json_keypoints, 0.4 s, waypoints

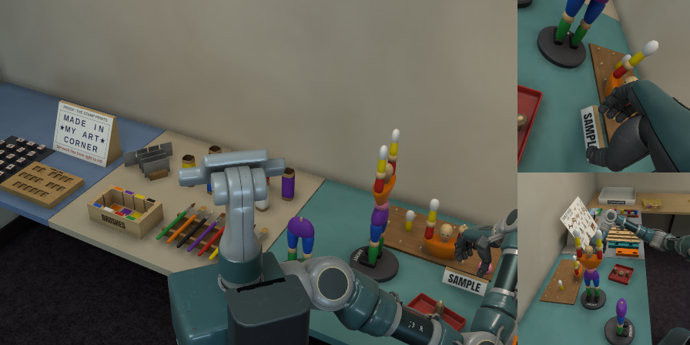R 206 -637 116, 1 0 -100, 99 14 1, 49, tips 15 15 124, 22 78 125, 4 79 126, -12 79 122, -27 82 110. Base. Camera -730 219 1187, 78 -26 -57, -32 -95 -1
{"arm": {"points": [205.2, -637.6, 235.6, 172.0, -642.1, 115.3, 240.4, -632.7, 115.9], "thumb": [14.7, 14.8, 124.5], "index": [21.5, 78.4, 125.5], "middle": [4.3, 79.2, 125.8], "ring": [-12.1, 79.5, 122.0], "little": [-27.4, 81.5, 109.6]}, "base": [0.0, 0.0, 0.000]}

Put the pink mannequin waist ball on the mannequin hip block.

{"arm": {"points": [248.0, -717.4, 214.0, 214.1, -710.4, 94.0, 281.6, -726.1, 94.0], "thumb": [14.8, 14.5, 124.5], "index": [21.5, 78.6, 125.5], "middle": [4.3, 79.2, 125.7], "ring": [-12.1, 78.8, 121.9], "little": [-27.3, 81.7, 109.5]}, "base": [-0.1, -0.1, 0.000]}
